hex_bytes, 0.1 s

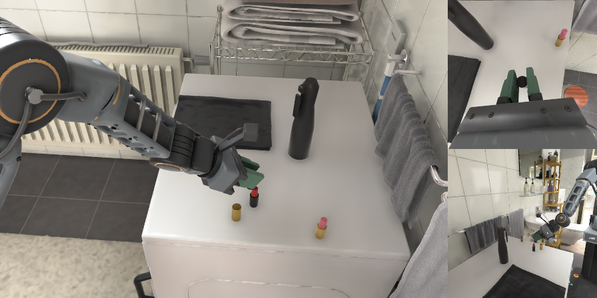R 58 601 557, 77 60 22, 27 1 -96, 18. Camera 1551, 0 69 72, 100 0 0

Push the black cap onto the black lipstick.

8077F7830800800800FFF
